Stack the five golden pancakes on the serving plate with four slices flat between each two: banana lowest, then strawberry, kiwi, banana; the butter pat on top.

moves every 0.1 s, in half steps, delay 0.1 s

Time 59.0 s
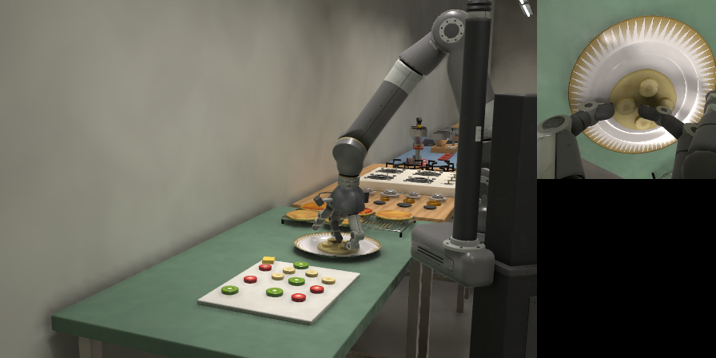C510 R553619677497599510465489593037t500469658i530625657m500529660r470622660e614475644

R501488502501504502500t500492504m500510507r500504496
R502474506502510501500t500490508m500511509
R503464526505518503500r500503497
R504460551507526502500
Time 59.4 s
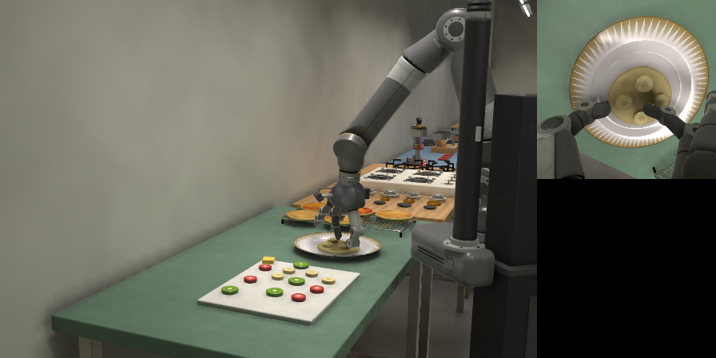C510 R554613681496599513475486596057t500459665i530625657m500540669r470621660e617474641

R506468577509530502500
R507476596511532501500t500499501
R509482604510532499500r500503497
R509484604510532499500
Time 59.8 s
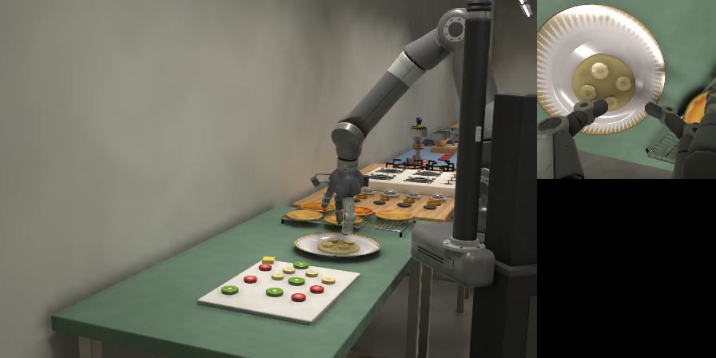C510 R555608699499598520496480598059t500458667i530625657m500540669r470621661e616475644

R507486604512532499500t500499500
R507486604512532499500r500503497
R508488602512532499500
R507494598512532497500r500503497
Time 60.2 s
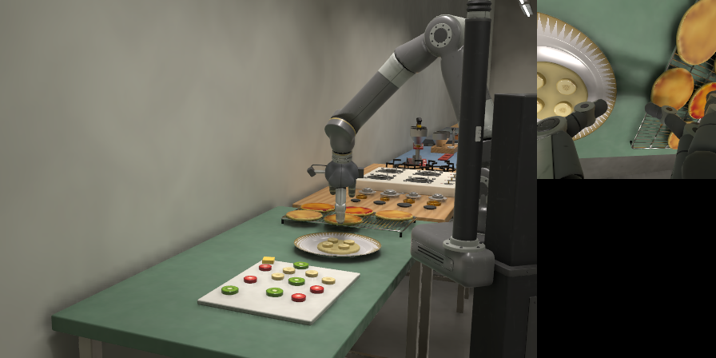C510 R557605726507596527523472593060t500457667i530625657m500540669r470619662e611478652

R505504584510528497500r500503497
R503514568510522497500r500503497
R503516547508516498500r500503497
R502514530506510498500r500503497
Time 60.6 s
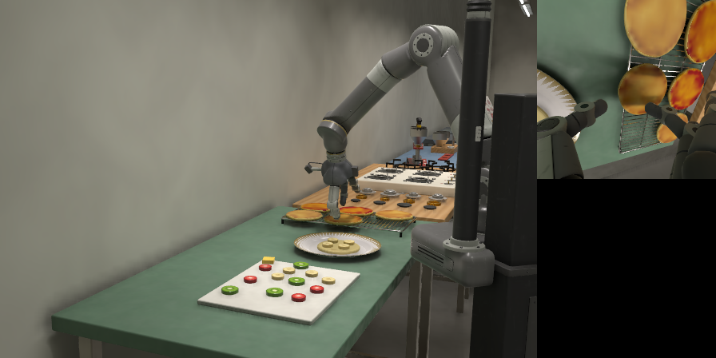C510 R557607738513594530536467587060t500457667i530625657m500540669r470617664e603483660

R502508514
Rr500505496
Rr500506495
hold
